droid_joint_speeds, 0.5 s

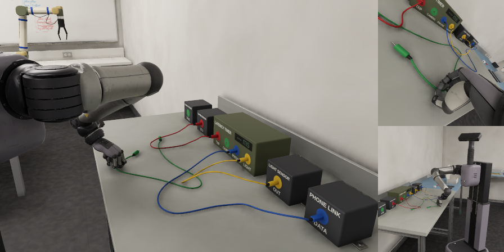R joints 89 12 60 105 78 99 8, 386 -33 818, 12 0 -99, 1 -100 0, 0, tips 15 31 91, 16 43 92, 5 37 56, -8 35 50. Torso joints 784. Base. Camera -349 -632 1292, 86 39 -33, 41 -91 -1

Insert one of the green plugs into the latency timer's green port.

[0.00, 0.00, 0.00, 0.00, 0.00, 0.00, 0.00, 0.90, 0.002, -0.014, 0.002, -0.002, 0.023, 0.001, 0.000, 0.000, 0.009, 0.000, -0.002, 0.007, 0.000, 0.000, 0.000, 0.000]
